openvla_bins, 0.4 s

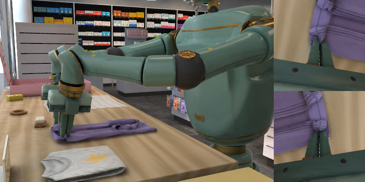R -250 104 871, -3 99 -10, -91 -7 -42, 4. L -205 118 782, -21 93 30, 89 5 46, 4. Base. Camera 267, 1 -99 -15

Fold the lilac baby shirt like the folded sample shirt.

134 99 126 127 131 131 13 133 98 126 126 129 131 0 128 128 128
